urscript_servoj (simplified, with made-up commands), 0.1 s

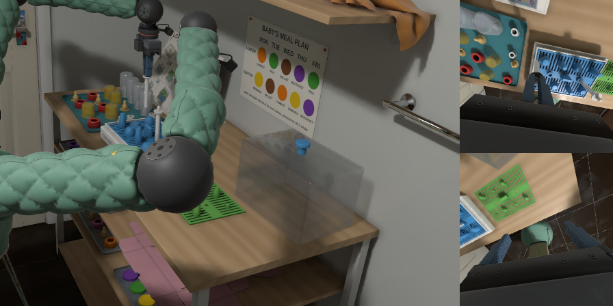R joints 116 44 -86 117 -63 101 -104, 600 -129 313, 0 0 -100, 0 -100 0, 110. L joints -17 114 30 116 114 -89 49, 606 467 234, 0 1 -100, 22 -98 -1, 8. Torso joints 476. Camera 257 -1306 798, 33 85 -42, 94 -31 10
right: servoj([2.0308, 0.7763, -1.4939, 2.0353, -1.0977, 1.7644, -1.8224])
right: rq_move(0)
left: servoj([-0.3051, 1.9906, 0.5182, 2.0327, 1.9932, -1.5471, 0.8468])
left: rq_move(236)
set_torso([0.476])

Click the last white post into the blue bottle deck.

right: servoj([2.0310, 0.7754, -1.4939, 2.0347, -1.0977, 1.7644, -1.8220])
left: servoj([-0.3138, 2.0226, 0.5354, 2.1156, 2.0236, -1.4979, 0.9370])
left: rq_move(254)
